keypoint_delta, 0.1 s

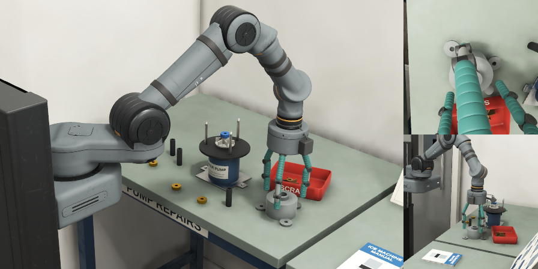R 224 859 1511, -1 100 0, -98 -1 -18, 96. Base. Camera 912, 1 42 91, 100 -2 0

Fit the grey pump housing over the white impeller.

R500516499501499501501500501 B500500500
